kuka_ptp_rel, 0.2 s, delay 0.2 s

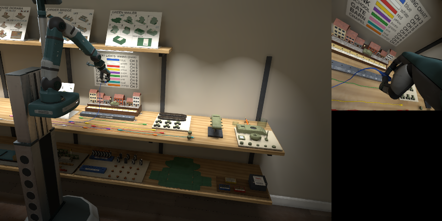R joints -67 7 125 15 0, 226 436 326, -3 -7 -100, 39 92 -7, 1, tips 18 35 106, 19 56 108, 6 45 62. Torso joints 787. Base. Camera 948 -1369 822, -13 93 -35, 99 15 4

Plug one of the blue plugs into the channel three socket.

PTP_REL {A1 4.69, A2 5.70, A3 -1.44, A4 -5.91, A5 -0.96}
GRIP(0.0)
